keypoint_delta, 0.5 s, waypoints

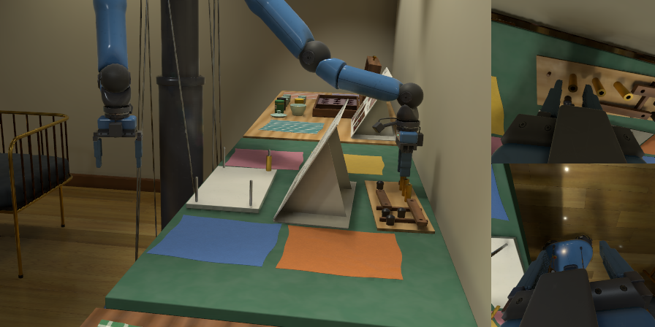R -331 410 1534, 0 100 0, -100 0 -7, 94. L 479 468 1709, 0 100 0, -12 0 -99, 40. Base. Camera 1338, 0 26 97, 100 -2 0

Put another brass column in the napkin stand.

R500500501 L501524500497500500499500500 B500500500
